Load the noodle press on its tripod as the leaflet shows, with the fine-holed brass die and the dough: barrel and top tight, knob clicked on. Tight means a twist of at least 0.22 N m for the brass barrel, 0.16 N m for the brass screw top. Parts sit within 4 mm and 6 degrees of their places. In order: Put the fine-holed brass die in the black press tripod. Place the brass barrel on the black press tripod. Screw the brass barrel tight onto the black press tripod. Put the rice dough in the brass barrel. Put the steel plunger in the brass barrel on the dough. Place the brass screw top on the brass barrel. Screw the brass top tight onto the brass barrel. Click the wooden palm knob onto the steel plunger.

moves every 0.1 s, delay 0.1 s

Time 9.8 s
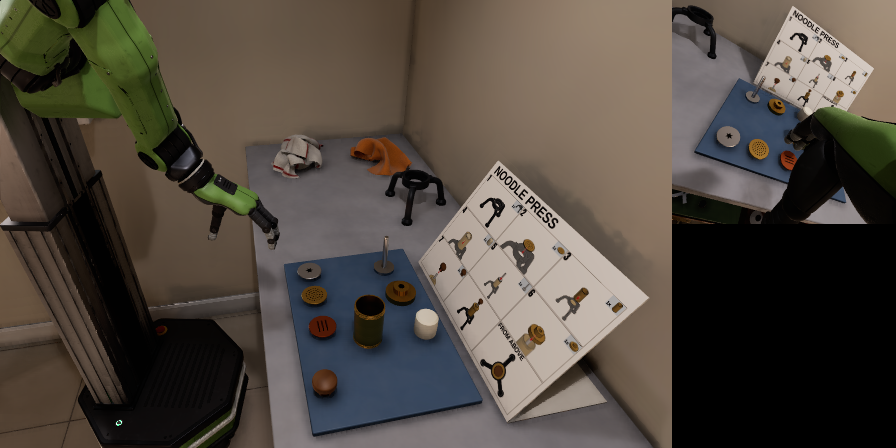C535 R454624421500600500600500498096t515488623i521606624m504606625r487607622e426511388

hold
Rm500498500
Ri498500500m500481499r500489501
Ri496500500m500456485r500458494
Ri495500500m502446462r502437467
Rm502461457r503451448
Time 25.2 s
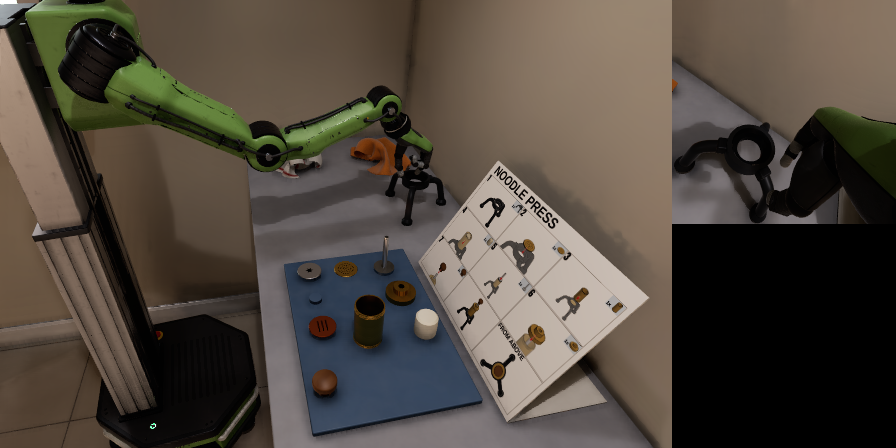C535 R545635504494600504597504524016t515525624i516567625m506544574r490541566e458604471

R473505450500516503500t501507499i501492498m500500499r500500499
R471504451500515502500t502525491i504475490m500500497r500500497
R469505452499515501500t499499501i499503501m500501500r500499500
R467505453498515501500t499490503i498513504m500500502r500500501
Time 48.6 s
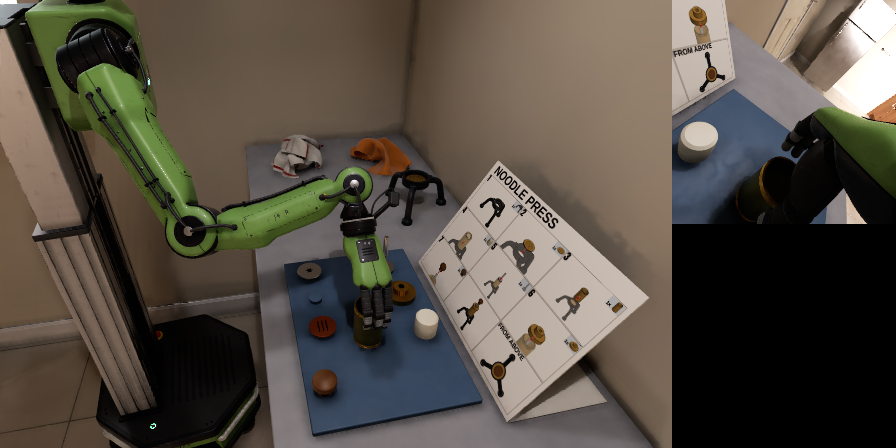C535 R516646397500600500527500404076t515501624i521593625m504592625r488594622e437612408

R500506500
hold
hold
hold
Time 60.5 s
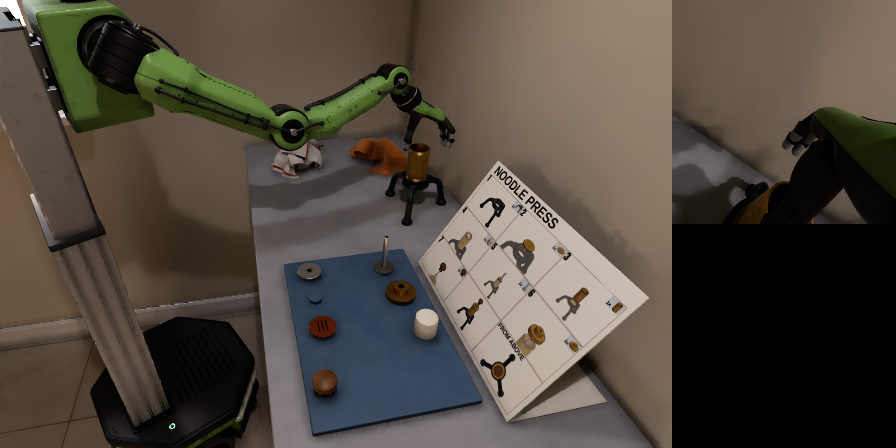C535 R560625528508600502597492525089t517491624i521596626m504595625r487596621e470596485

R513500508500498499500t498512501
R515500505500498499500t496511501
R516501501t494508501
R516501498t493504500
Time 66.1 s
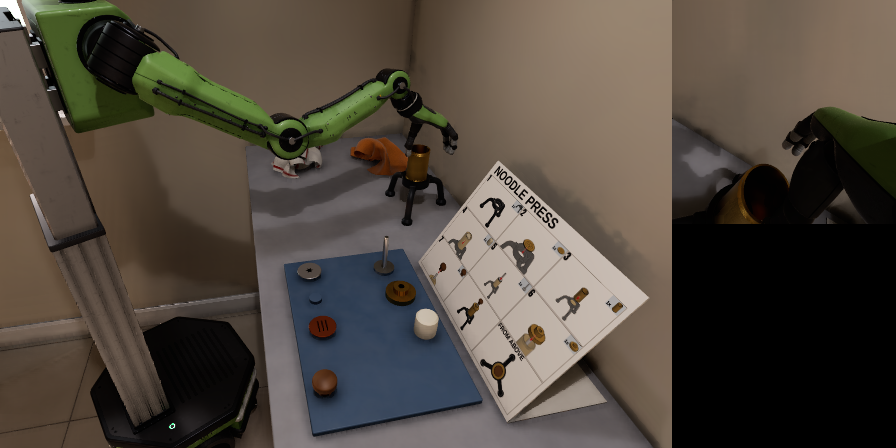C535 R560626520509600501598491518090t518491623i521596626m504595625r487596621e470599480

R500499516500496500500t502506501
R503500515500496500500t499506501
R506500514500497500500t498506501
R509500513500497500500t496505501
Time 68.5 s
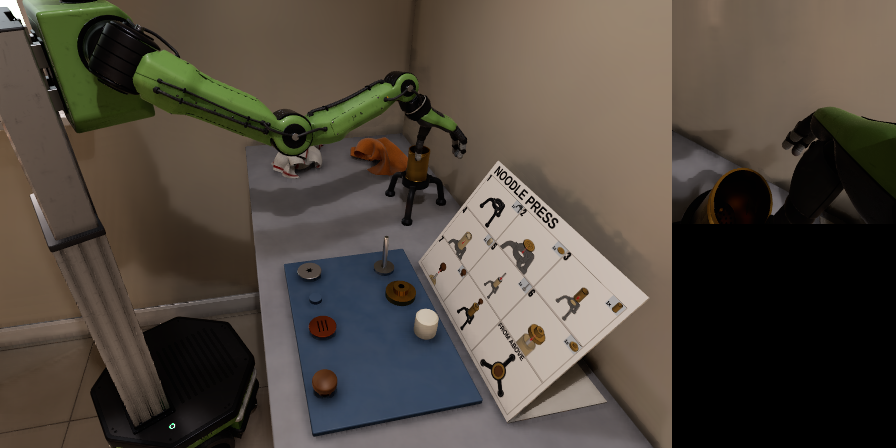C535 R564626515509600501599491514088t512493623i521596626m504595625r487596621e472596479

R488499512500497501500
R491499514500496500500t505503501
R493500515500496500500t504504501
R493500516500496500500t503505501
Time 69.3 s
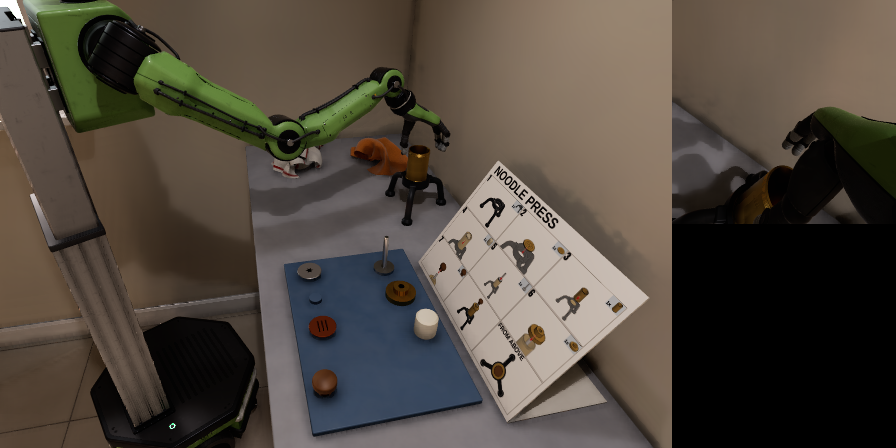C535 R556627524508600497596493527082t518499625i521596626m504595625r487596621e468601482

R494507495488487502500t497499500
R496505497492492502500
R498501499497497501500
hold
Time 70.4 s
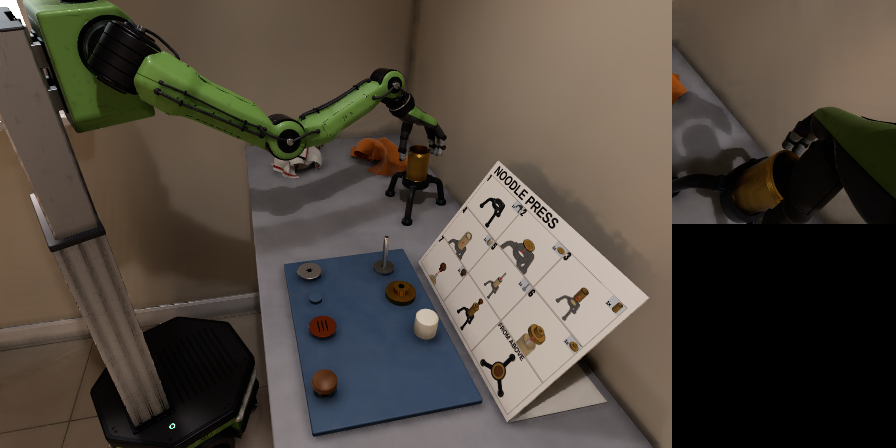C535 R554629521507598484591500541083t515498625i521596626m504595625r487596621e468601483

hold
Rt500504500i500497500m500494501r501494500
hold
Ri500497500m500495500r500494500
Rt500503500i500497500m500495500r500494500
Rt500503500i500497500m500495500r500494500
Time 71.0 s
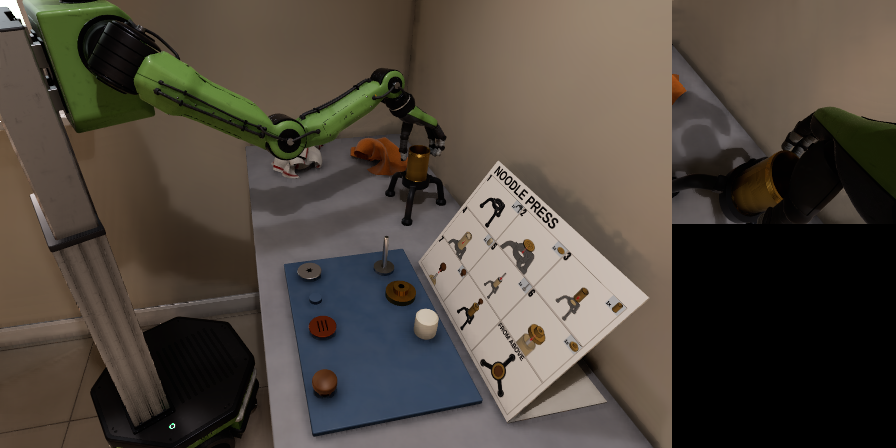C535 R554629521507598484591500541075t515501625i521593626m504590626r488590621e468601483

Rt500503500i500497500m500495500r500494500
Rt500503500i500497500m500495500r500495500
Rt500503500i500497500m500495500r500495500
Rt500503500i500497500m500495500r500495500
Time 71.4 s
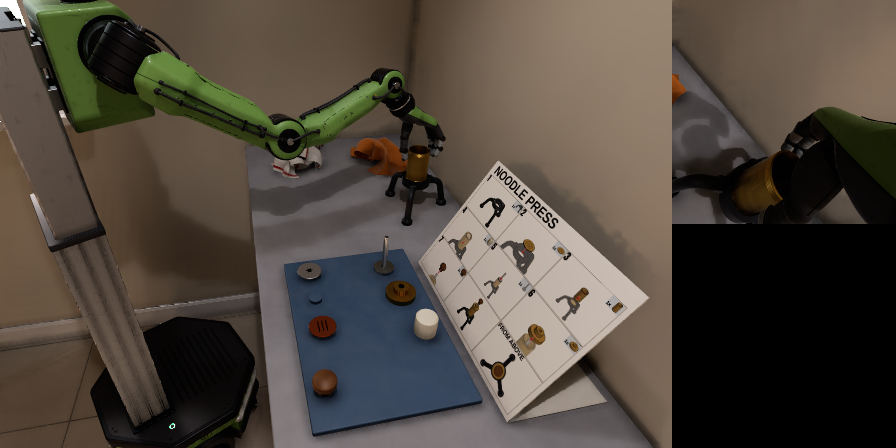C535 R554629521507598484591500541067t515505625i521589626m504584626r488583621e468601483

Rt500503500i500497500m500495500r500495500
Rt500503500i500497500m500494500r500495500
Rt500504500i500496500m500500499r500496500
Rt500504500r500495500
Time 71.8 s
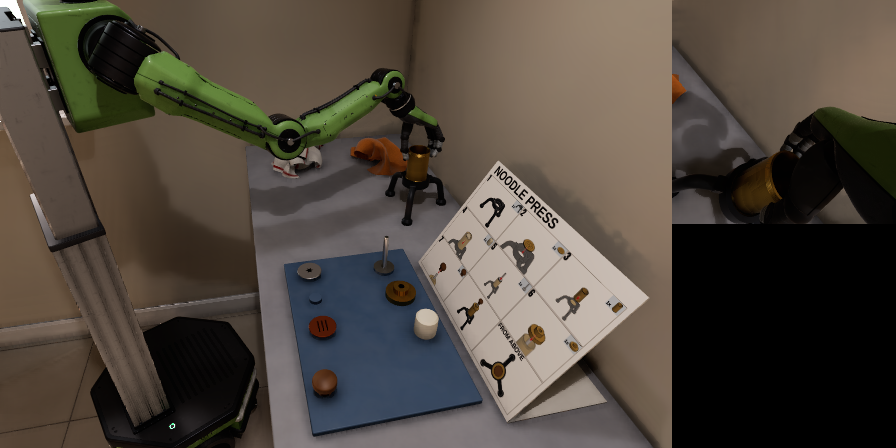C535 R554629521507598484591500541059t515508625i521585626m504579626r488576621e468601483

R499500500t500504500i500496500r500496500
Rt500504500i500496500r500496500
Rt500500499i500495500r500496500
Rt500501500i500500499r500502500
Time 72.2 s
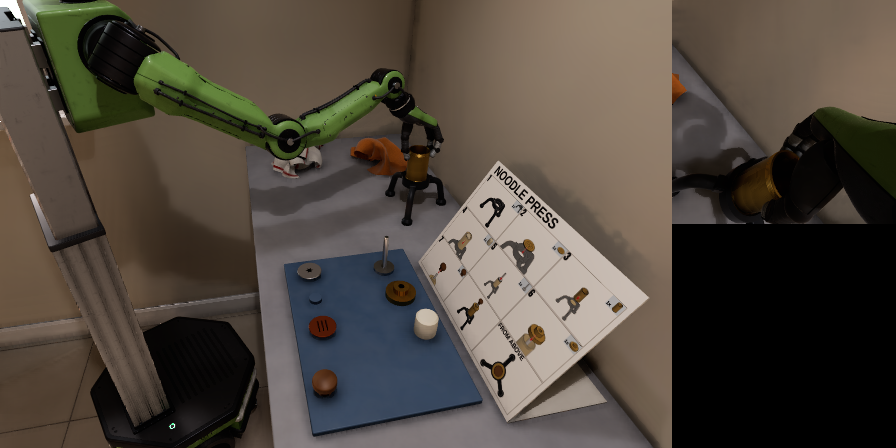C535 R554629521507598484591500541054t515512625i521581626m504581625r488571621e468601483

Rt500510499i500496499m500498500r500506500
Rt501520498i500491499m500495500r500505500
Rt501524496i500488499m500493499
R500500500502503500500i500488499r500498500
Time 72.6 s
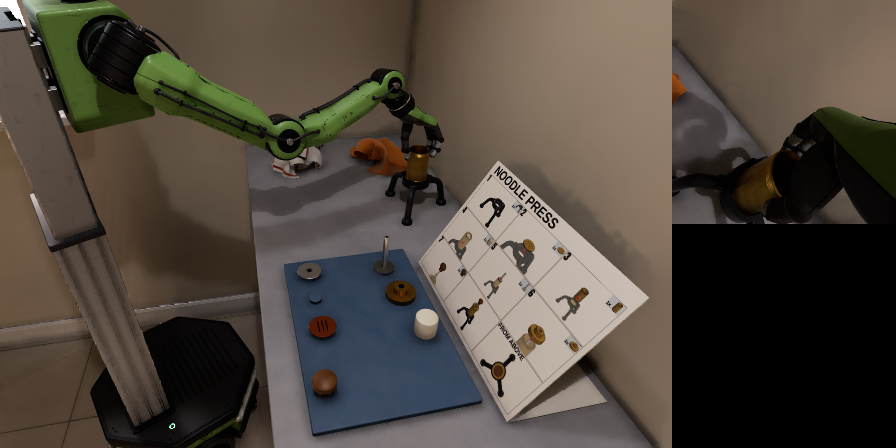C535 R554629521507598484591500541051t515514624i521580625m504580625r488575621e468601483

R501500499505508502500t502524495i499485498m500491498r500497500
R502499499508513503500
R502499498509514503500r500497500
R501499498509514502500i499486498
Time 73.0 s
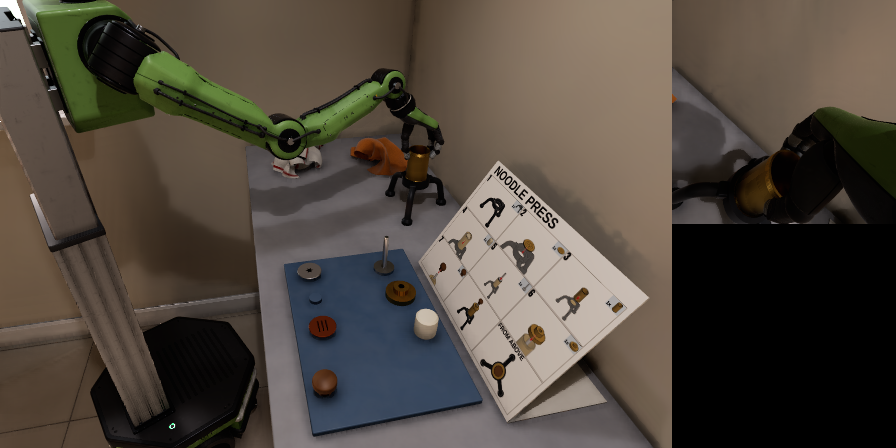C535 R554629521502600492596500529050t514514624i521579625m504579625r488572621e468601482

R501499498509515502500
R501499498510515501500r500502500
R501499498510514500500
R501499498510514500500
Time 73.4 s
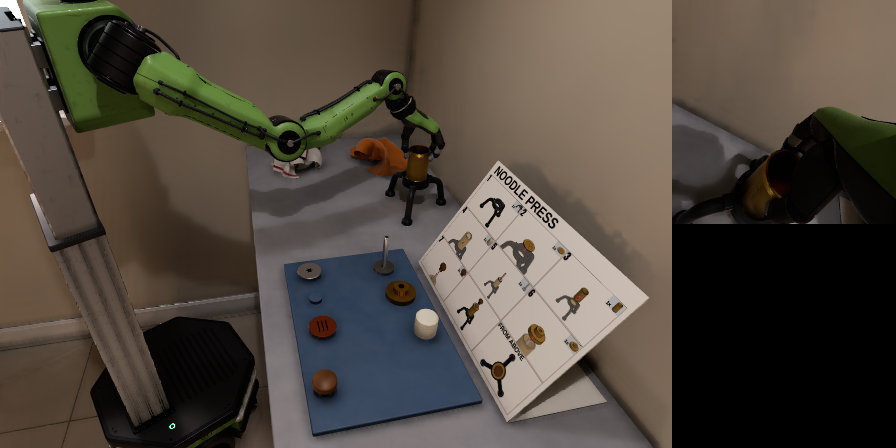C535 R554629521500600505600500509050t513514624i521579625m504579625r488572621e468601481

R500499497510514500500t505525496r500498500
R500500497510514500500
R500500497511514499500
R500500497509511499500t508525496r500501500
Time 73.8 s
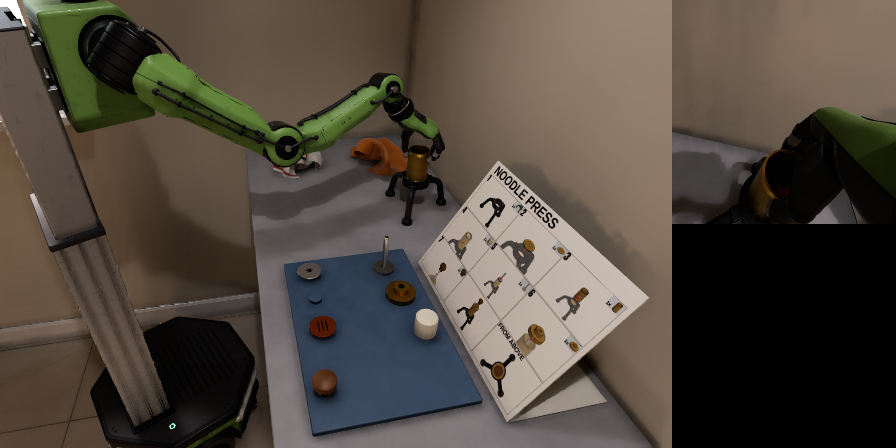C535 R554629521502598519599500489050t512514624i522578626m504579625r488571621e467603479

hold
R500500498501502500500t510525495
hold
hold
Rt511525496r500499500
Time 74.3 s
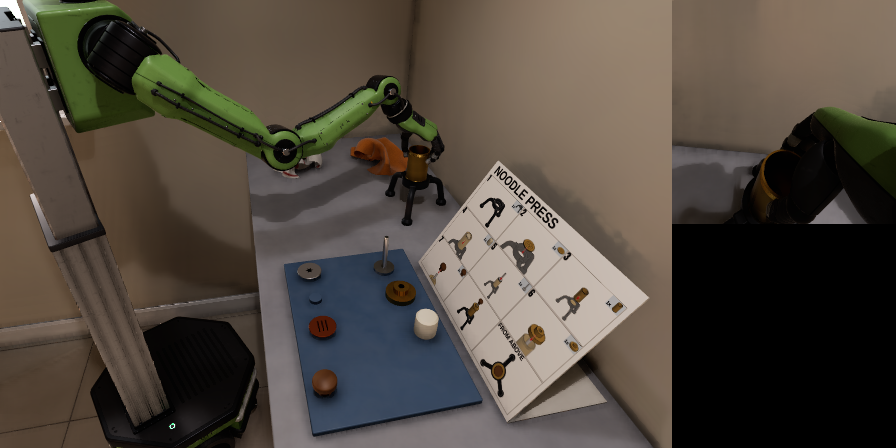C535 R554629521504597524599500483050t512514624i522578626m504579625r488572621e466605478

hold
R500499497
Rt511525495
hold
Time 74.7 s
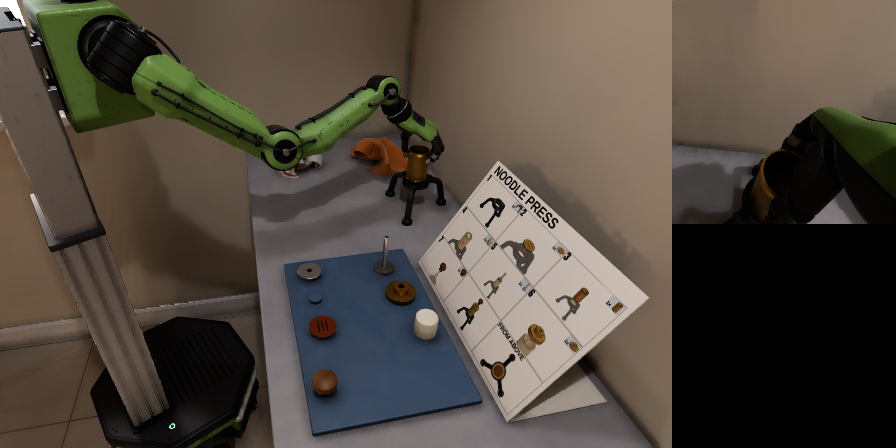C535 R554629521504597524599500483050t513514624i522579626m504579625r488571621e466605478

R501499497
hold
Rt508520497i498489498m500494499r500501500
Rt503508500i499496500m500498500
Rt500499500i500501500m500501500
Rt500498500i500502500m500502500r500502500
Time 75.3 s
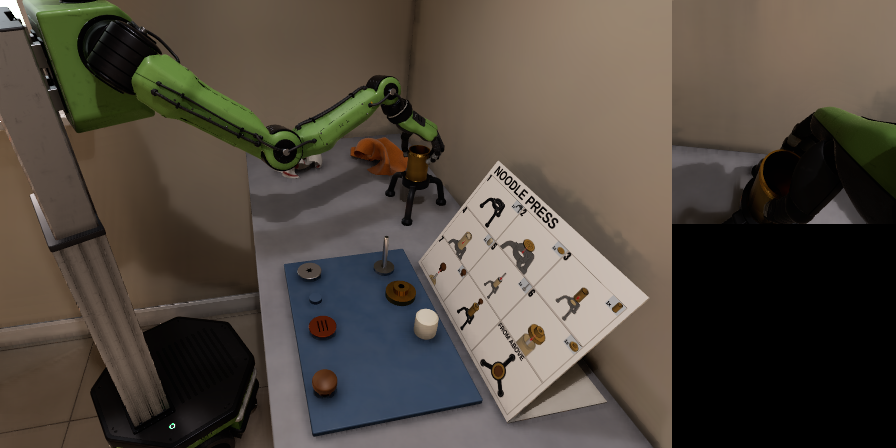C535 R554629521504597524599500483052t513513625i522579626m504579625r488572621e466605477

Rt500498500i500503500m500504500r500503500
Rt500497500i500504500m500505500r500504500
Rt501491499i500509499m500510500r500516500
Rt501492499m500507500r500515500
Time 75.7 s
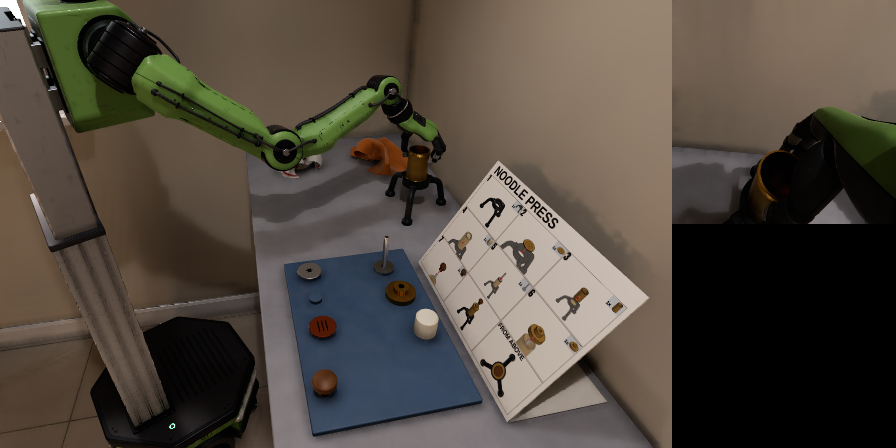C535 R554629520505597524598500482060t513509625i522583626m504584625r488576622e466605477

Rt501496500i499505500
hold
hold
R499501501497495499500
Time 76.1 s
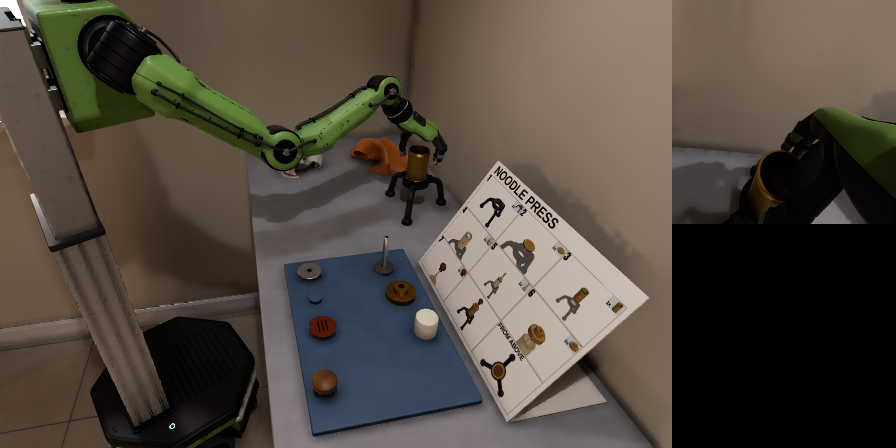C535 R554629520505597524598500482072t514503624i521590625m504590625r488590621e466605477

R498501502493490499500
R498501503490487500500t500501500
R499500503489486500500
R499500503490486499500
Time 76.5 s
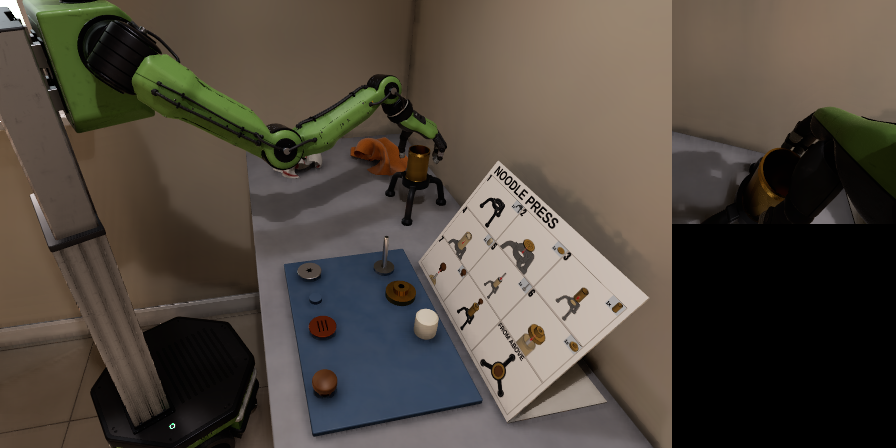C535 R554629521503599515600498496071t515504624i521590626m504590625r488590621e466605478

R499500503490486499500
R499500502490486499500
R500500502490486499500
R500500502490486499500
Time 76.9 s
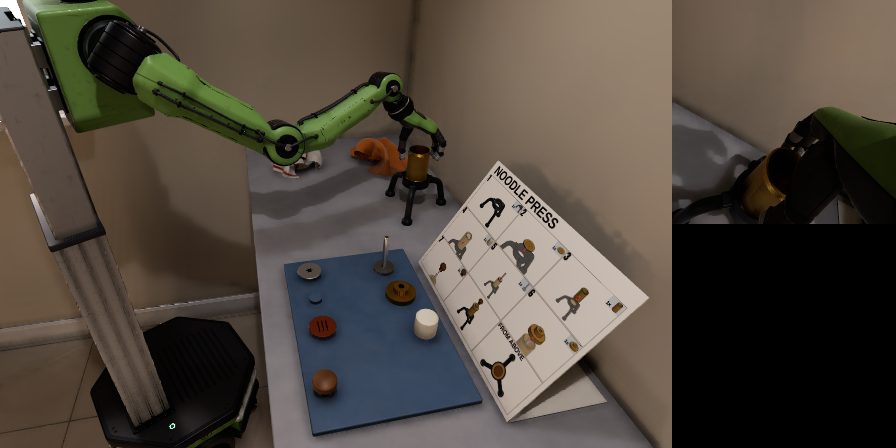C535 R553630521503600501599497517071t515504624i521590626m504590625r488590621e467603480

R500499502490486499500
R500499502490486499500
R500499502491487499500
R500499501494492499500
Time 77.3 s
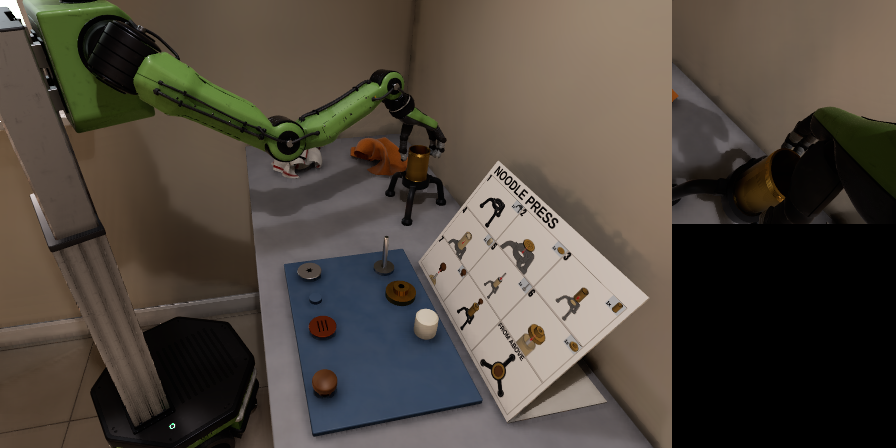C535 R554629521506599487593499537071t515504624i521590626m504590625r488590621e468602482

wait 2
R500500500500500500500
hold
Rt500505500i500496500m500495500r500495500
hold
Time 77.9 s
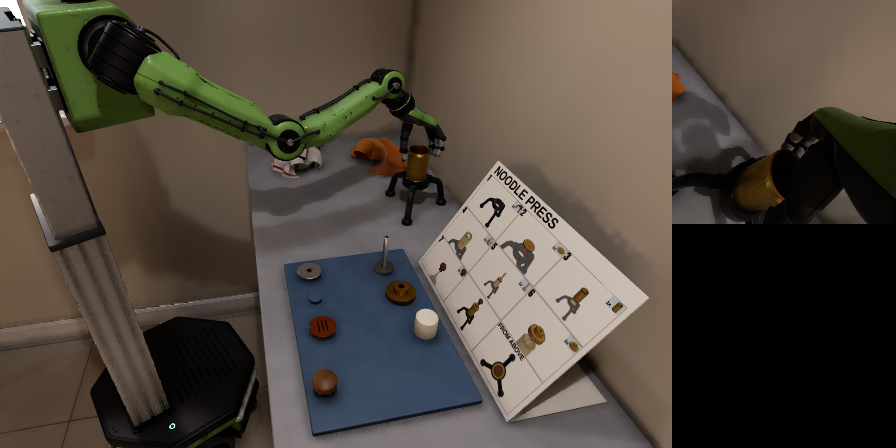C535 R554629521507598484591500542071t515504624i521590626m504590625r488590621e468601482

Rt500505500i500496500m500495500r500495500
Rt500504500i500496500m500495500r500495500
Rt500504500i500496500m500495500r500495500
Rt500504500i500495500m500495500r500495500
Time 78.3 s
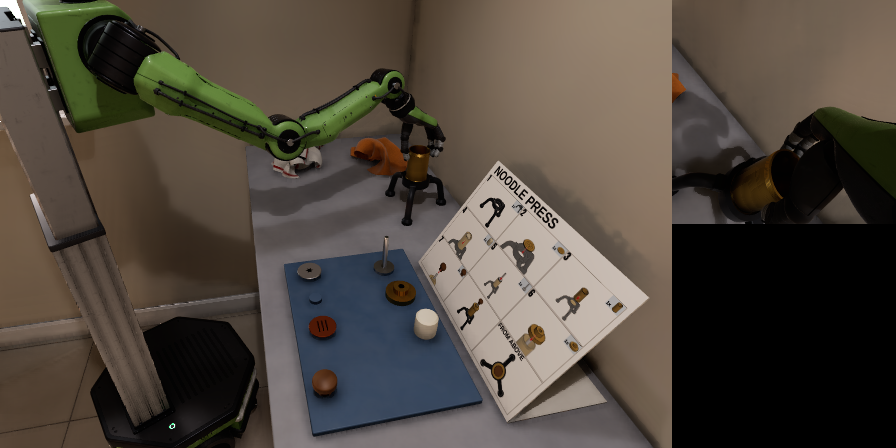C535 R554629521507598484591500541058t515510624i521584626m504582625r488582621e468601482

Rt500504500i500495500m500495500r500495500
Rt500499500i500495500m500500501r500495500
Rt500503500i500498500m500499500
Rt501513499i500494499m500497499
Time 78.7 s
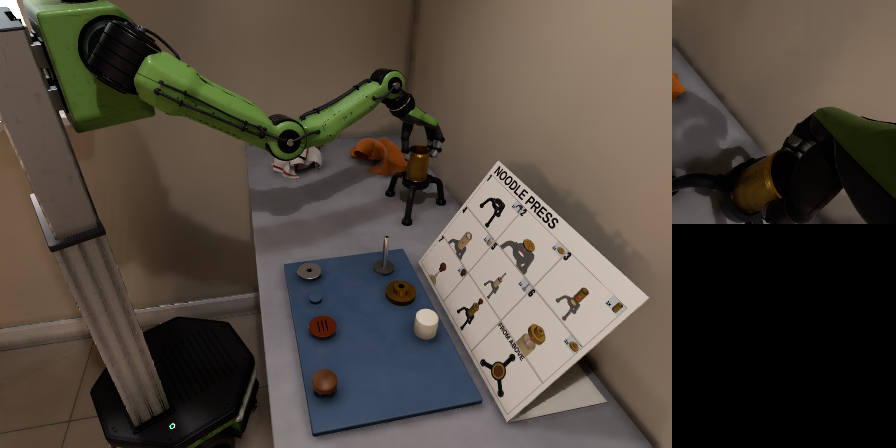C535 R554629521507598484591500541054t515511624i521580626m504580626r488576622e468601482

Rt502522497i500490499m500494499
Rt502523496i500488498m500493498
R500500500502503501500t501524495i499486498m501491498r500498500
R501500500505508502500i499485498
R501499499508512502500t502523496
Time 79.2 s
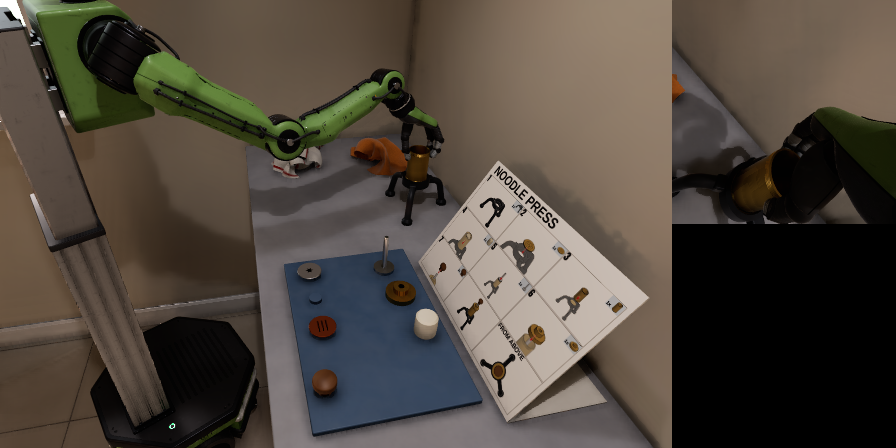C535 R554629521506599485592500539050t514515624i521580625m504579625r488574622e468601482

R501499498509514502500
R501499497509515502500
R501499497509515502500t509524496i498487498
R501499496509515502500
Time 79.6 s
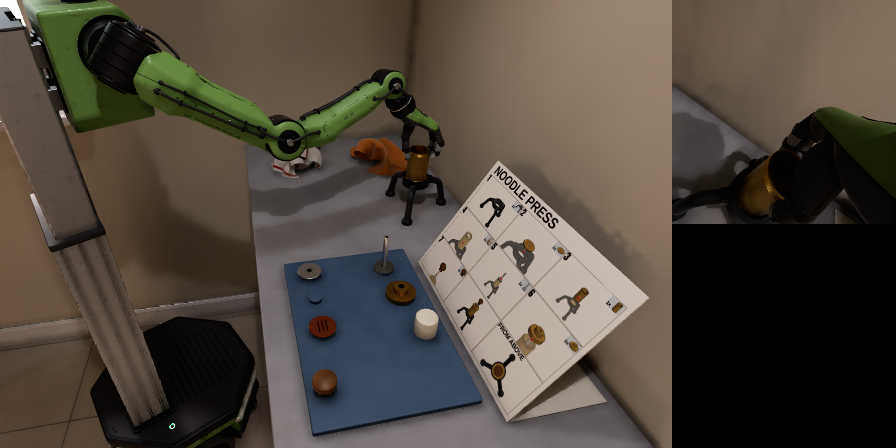C535 R554629521501600498598500520049t508515624i523578625m505579625r488574622e468601482

R501499496510515501500t513524496
R501500495510515500500
R500500496510515500500t515524496m499491499
R500500497511515499500
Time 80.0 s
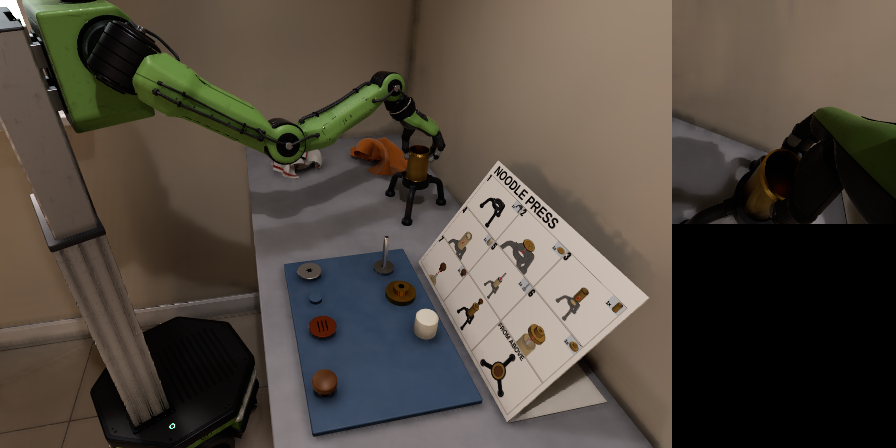C535 R554629521500599511600500500049t508515624i522578625m505579625r488574622e468602480

R500500498511515499500t516525496
R500500498509512499500t517525495m500493498
R500500499505507499500
Rt518525495i497486497
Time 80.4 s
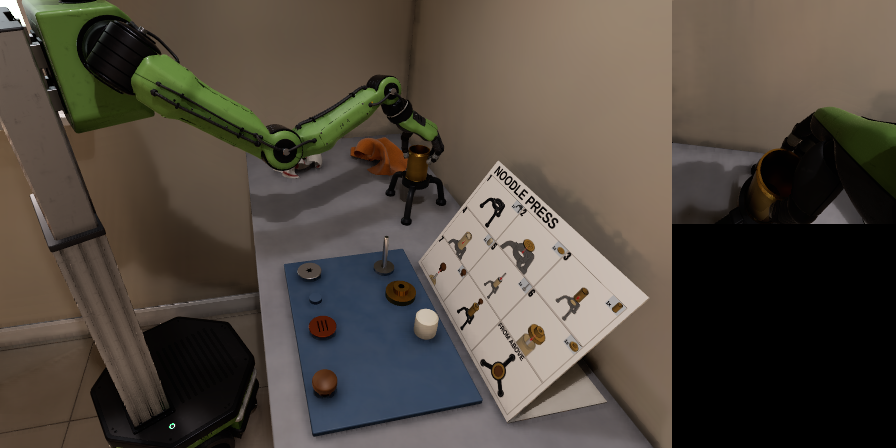C535 R554629521504597524599500483049t509515624i522579626m503577625r488574622e466605478

hold
hold
Rt508514498i500492499m500498499
R501498500t500501500i501499500m500500501
Rt500499500i501501500m500502500r500502500
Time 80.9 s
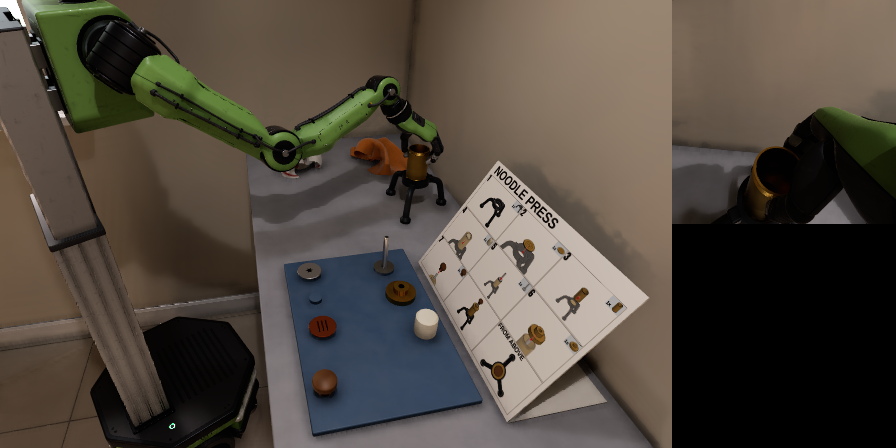C535 R554629520504597524598500482048t513515624i520580625m503576624r488574622e466605477

R501497500t500498500i500503500m500503500r500503500
R501496500t501498500i500504500m500504500r500504500
R501495500t502494500i500507500m500507500r500510500
R501487500499499500500t503487500i500511500m500512500r500516500
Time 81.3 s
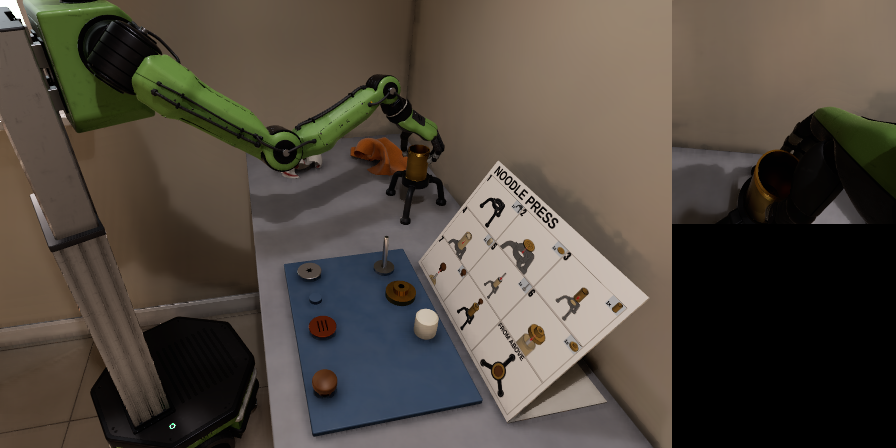C535 R554628521505597525598500482056t512511624i521583625m503580625r488576622e466605477

R500479501497497501500t503490500i500508500
R500476502493492501500t502495500m501507500
R499479502490488501500t501500500
R499484502489486500500t500501500r500501500
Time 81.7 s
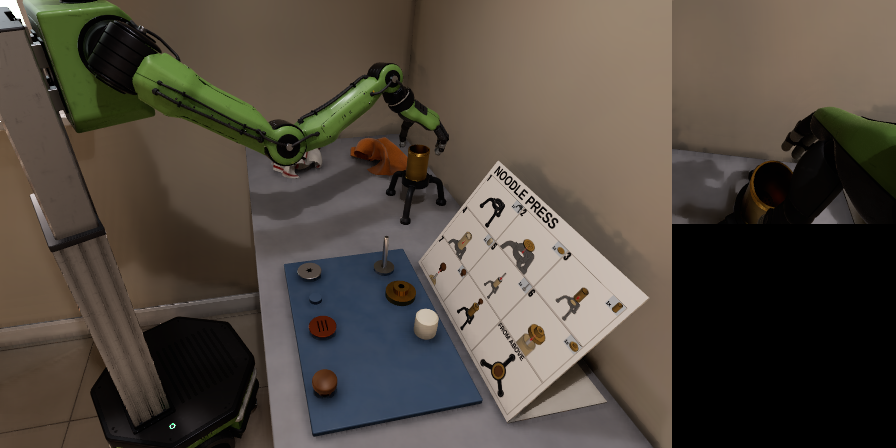C535 R554621521503598520599500487077t515500624i521593625m503591625r488592622e468602479

R500488502489485500500t500501500
R501491501489485500500
R500492501490486500500
R500496501494491500500
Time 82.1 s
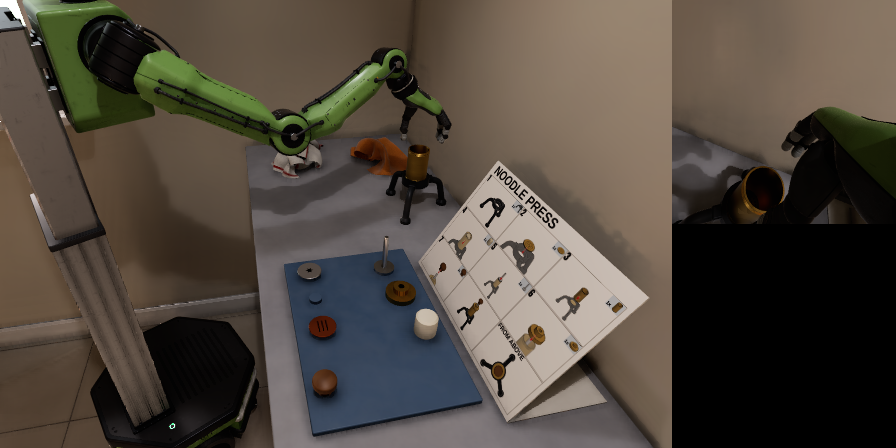C535 R554616520501600505600499508077t515501624i521593625m504592625r488593622e471597482

hold
hold
hold
hold
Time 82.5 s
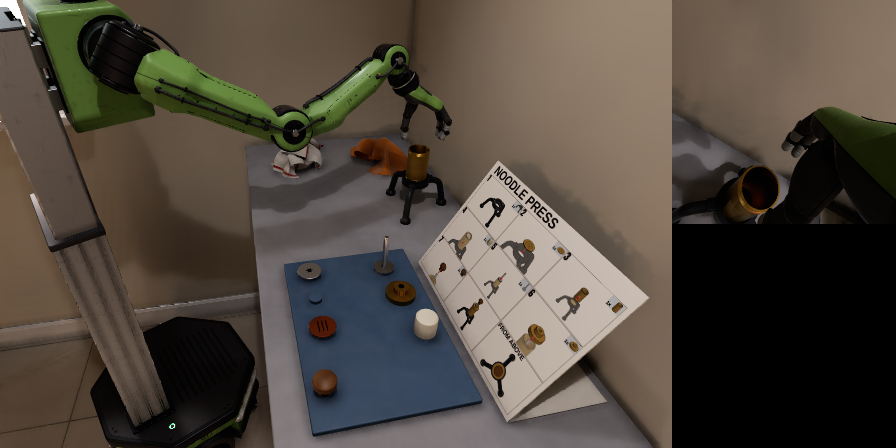C535 R554615520501600499599500516077t515501624i521593625m504592625r488593622e471596482

R499499501
R499500502
hold
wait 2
B496500496
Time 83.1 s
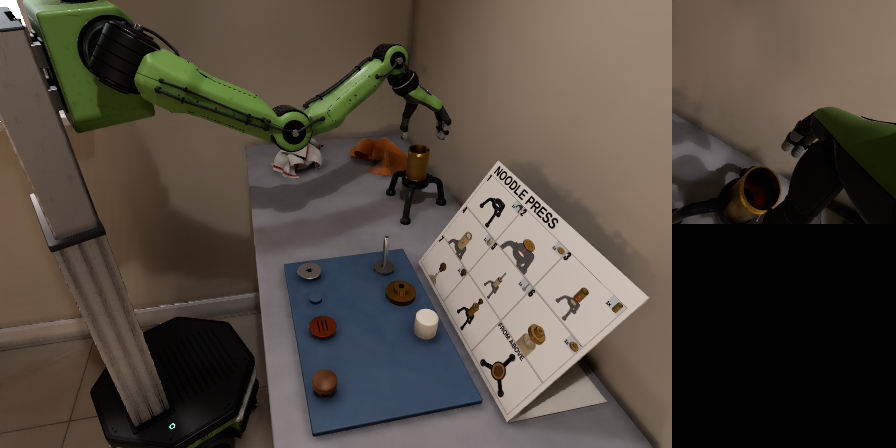C535 R554615521500600500599500516077t515501624i521593625m504592625r488593622e471596483

B485500485
B474501474
R497496496 B472501472
B482500482
